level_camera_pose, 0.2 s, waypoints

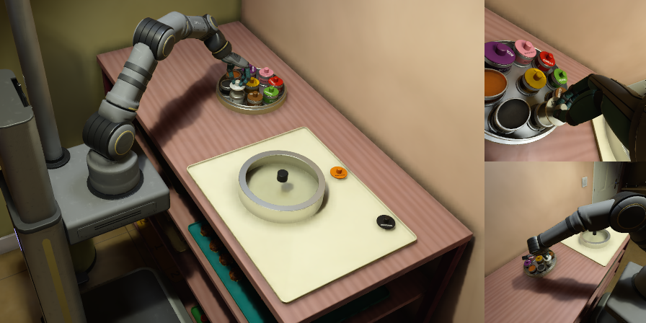R 39 1053 1530, 0 100 0, 99 0 -11, 8, tips 13 27 104, 18 47 105, 3 49 105. Base. Camera 1141, 3 67 74, 100 -5 0
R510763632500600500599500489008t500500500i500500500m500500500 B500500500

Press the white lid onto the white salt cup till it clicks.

R510767633500600500599500489000t501511496i499493497m500496498
